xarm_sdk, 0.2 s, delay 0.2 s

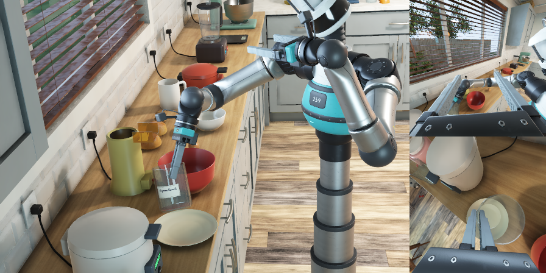R 531 -139 196, 51 16 -85, -24 -91 -32, 7. L 333 56 575, 0 -100 -7, -99 -1 11, 80. Camera 1337 1194 1011, -52 -75 -41, -80 60 -7
right.set_servo_cartesian([531.2, -138.6, 195.8, -159.1, -25.2, -24.1])
right.set_gripper_position(70)
left.set_servo_cartesian([332.9, 56.0, 575.5, 123.2, -82.6, -32.9])
left.set_gripper_position(850)

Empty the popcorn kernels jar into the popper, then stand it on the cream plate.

right.set_servo_cartesian([530.9, -91.0, 159.8, -174.3, -26.6, -12.2])
right.set_gripper_position(0)
left.set_servo_cartesian([332.8, 56.3, 575.5, 123.1, -82.7, -32.8])
